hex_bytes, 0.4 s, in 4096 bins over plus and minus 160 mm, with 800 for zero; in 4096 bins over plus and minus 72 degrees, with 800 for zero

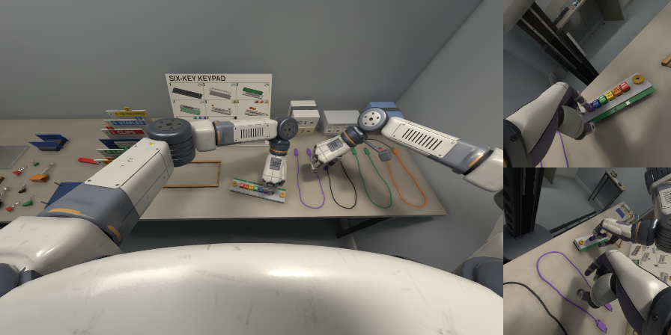R 257 536 329, 0 100 0, -97 0 -26, 19, tips 15 23 124, 15 70 125, 6 44 74, -10 40 66, -22 39 59. L 60 574 288, -1 100 -1, 22 1 98, 15, tips 15 -25 124, 15 -67 125, 7 -44 74, -10 -40 66, -22 -39 59. Base. Head 0 58. Camera 628, 0 85 53, 100 0 0

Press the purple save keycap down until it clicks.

44DAF48C2800800800CD18008008008008008008008008008008008008008008009537EF5828017F6749D248008008008108417F58008008008008008008008008008007FC800800800
